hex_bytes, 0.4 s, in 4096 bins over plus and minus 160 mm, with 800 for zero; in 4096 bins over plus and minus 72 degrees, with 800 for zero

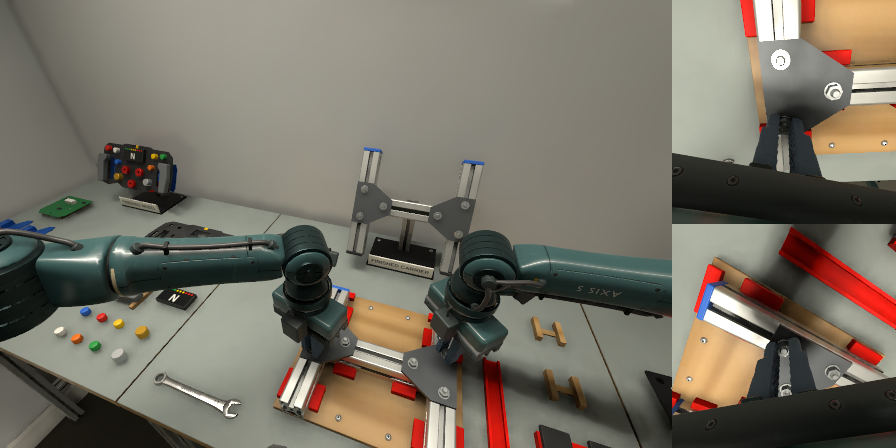R 188 461 268, 0 100 1, 40 1 -91, 12. L -41 460 278, 0 100 0, 82 0 -58, 12. Base. Camera 1382, 0 59 81, 100 0 0

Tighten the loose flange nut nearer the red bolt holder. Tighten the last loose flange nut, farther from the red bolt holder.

7FB7FC8018008048DCFFF8008008008008008DBFFF800800800
